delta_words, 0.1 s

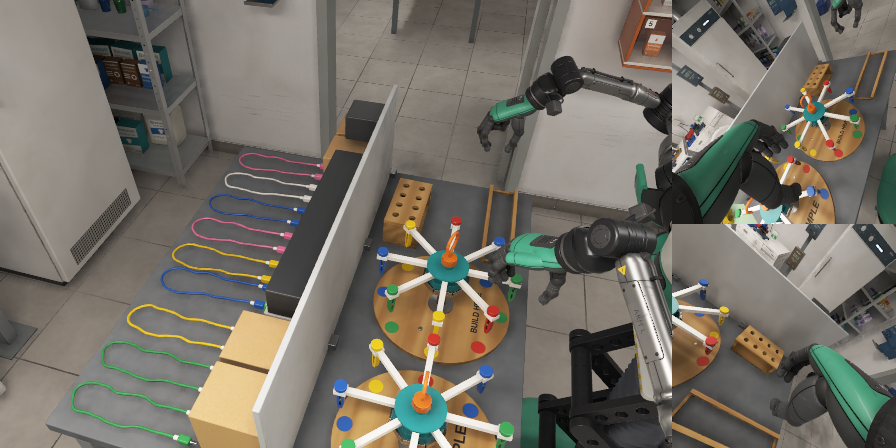R 386 760 1081, -1 100 0, -96 -1 29, 31, tips 15 24 124, 24 70 126, 7 70 125, -10 40 66, -21 39 59. L 307 682 579, 0 100 0, 62 0 -79, 55, tips 15 -12 124, 21 -81 126, 4 -82 126, -12 -82 122, -27 -84 109. Base. Camera 1023, 0 68 73, 100 1 0

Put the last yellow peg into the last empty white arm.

done
